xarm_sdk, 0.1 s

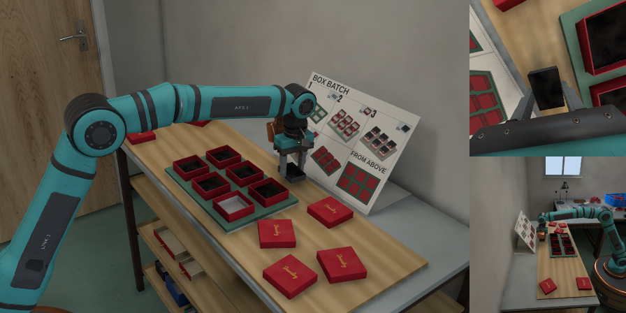R 911 109 53, 0 0 -100, -100 -10 0, 51. Camera 348 -932 780, 30 81 -50, 94 -34 0
arm.set_servo_cartesian([911.3, 108.8, 52.5, 179.8, 0.2, -84.5])
arm.set_gripper_position(396)

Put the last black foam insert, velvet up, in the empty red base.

arm.set_servo_cartesian([889.2, 98.1, 98.2, 179.8, 0.2, -83.5])
arm.set_gripper_position(319)
